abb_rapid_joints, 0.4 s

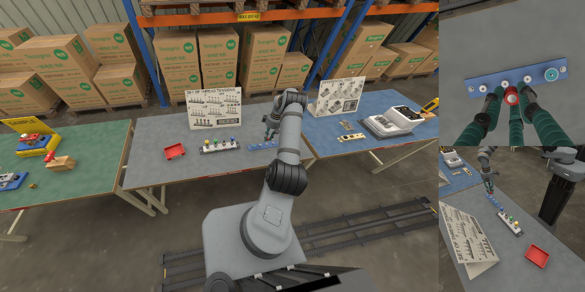R joints 38 -13 66 66 -15 57 -70, 609 -298 92, -1 0 -100, -50 87 1, 26. Torso joints 873. Camera 13 154 879, 60 -11 -80, -18 -98 0
MoveAbsJ [38.3,-13.2,65.5,66.4,-15.2,56.6,-69.9], vmax, fine, tool0;
g_MoveTo 26.3;
Set_torso [872.7];

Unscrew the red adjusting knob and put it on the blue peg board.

MoveAbsJ [38.6,-12.0,70.0,63.2,-14.9,54.5,-70.5], vmax, fine, tool0;
g_MoveTo 20.7;
